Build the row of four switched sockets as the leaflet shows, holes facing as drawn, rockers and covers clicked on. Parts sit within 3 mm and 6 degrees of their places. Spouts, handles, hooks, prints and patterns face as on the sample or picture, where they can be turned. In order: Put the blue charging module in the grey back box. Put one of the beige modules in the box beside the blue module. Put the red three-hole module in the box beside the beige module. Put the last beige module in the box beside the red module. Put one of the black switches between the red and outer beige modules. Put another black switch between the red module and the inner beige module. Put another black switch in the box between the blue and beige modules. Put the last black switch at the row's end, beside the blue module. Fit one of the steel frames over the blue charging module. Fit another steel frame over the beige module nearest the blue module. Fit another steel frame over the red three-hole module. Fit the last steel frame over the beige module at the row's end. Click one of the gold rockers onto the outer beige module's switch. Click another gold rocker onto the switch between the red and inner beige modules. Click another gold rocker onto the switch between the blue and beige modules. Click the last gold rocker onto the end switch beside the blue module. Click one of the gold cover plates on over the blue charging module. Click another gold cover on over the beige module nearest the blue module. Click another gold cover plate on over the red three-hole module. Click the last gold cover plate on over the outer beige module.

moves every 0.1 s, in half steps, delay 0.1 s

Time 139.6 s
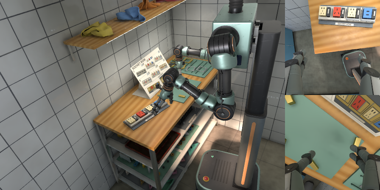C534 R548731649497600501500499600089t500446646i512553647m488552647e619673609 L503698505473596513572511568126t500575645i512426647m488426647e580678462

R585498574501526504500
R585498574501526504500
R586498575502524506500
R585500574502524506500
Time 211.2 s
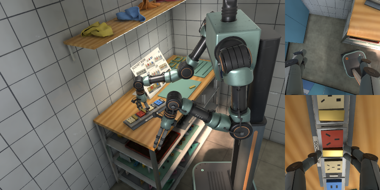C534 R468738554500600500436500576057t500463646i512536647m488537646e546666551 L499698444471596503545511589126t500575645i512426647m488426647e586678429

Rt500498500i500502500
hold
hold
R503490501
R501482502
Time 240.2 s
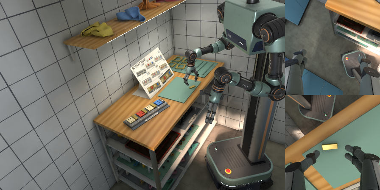C534 R567736624500600500410500457064t500458646i512540647m488540647e643669646 L564698480471595496521511597126t500575645i512426647m488426647e652678488

R503512501
R502504499
hold
R502498499
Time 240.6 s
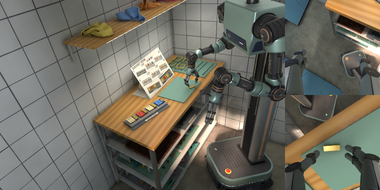C534 R567739625500600500410500456064t500458646i512540647m488540647e643669646 L564698479471596496521511597126t500575645i512426647m488426647e652678488

hold
R502500499
R500508500500498500500
R501518502500496500500
R503524501500496500500
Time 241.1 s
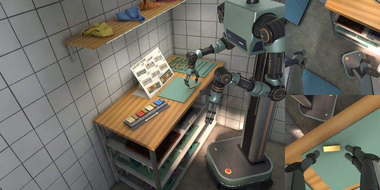C534 R568739625500600500411500455064t500458646i512540647m488540647e643669646 L564698480471596496521511597126t500575645i512426647m488426647e652678488

R503524501
R502522499
R502518499
R502510499
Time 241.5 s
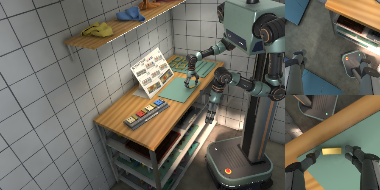C534 R568745625500600500411500454064t500458646i512540647m488540647e643670643 L564698480471596496521511597126t500575645i512426647m488426647e652678488

R500502500
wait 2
Rt500504500i500496500m500496500
Rt500505500i500495500m500495500
Ri500495500
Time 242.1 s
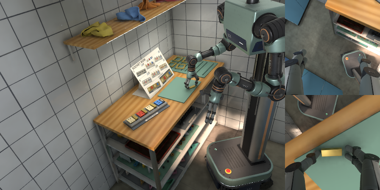C534 R568746625500600500411500454062t500460646i512539647m488539647e643670642 L564698480471596496521511597126t500575645i512426647m488426647e652678488

Rt500505500i500495500m500495500
Rt500505499i500496499
Rt500520495i500485497m500485497
Rt500528492i500479495m500479495
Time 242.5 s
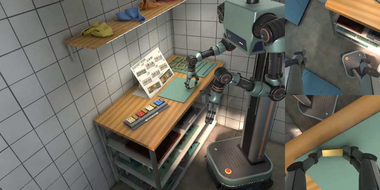C534 R568746625500600500411500454051t500465645i512534646m488534647e643670642 L564698480471596496521511597126t500575645i512426647m488426647e652678488

Rt500524493i500481496m500481495
Rt500520495i500484497m500484497
Rt500515497i500487498m500487498
R502496499t500511498i500490499m500490499
R502484499t500508499i500492499m500492499
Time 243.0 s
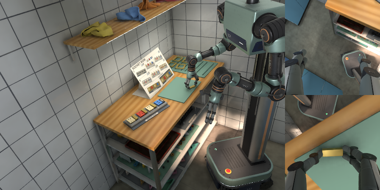C534 R568746625500600500411500454048t500467645i512533646m488533647e643670642 L564698480471596496521511597126t500575645i512426647m488426647e652678488

R497466497500502500500t500507499i500494499m500494499
R483444490500508500500t500506499i500495499m500495499
R465432477500520500500t500505499i500496499m500496499
R441442459500538500500
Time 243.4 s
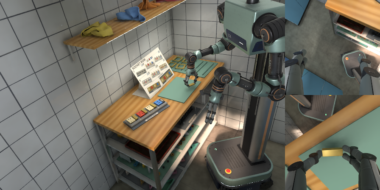C534 R565738624500600500409500457049t500466646i512533647m488533647e642670644 L564698480471595496521511597126t500575645i512426647m488426647e652678488

R422462445500554500500i500495499m500495499
R411480439502560499500t500508498i500493499m500493499
R409492439502560499500t500510498i500492499m500492499
R409498439500562500500
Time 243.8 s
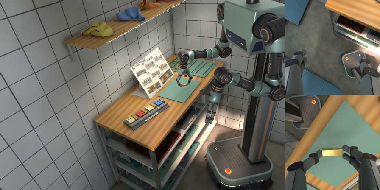C534 R548731613500600500400500495049t500466645i512533646m488533647e628677630 L564698479471596496521511597126t500575645i512426647m488426647e652678488

R409500439500562500500
R412498441500562500500i500493499m500493499
R411498439501562502500t500509499
R412498441501560502500t500508499i500494499m500494499
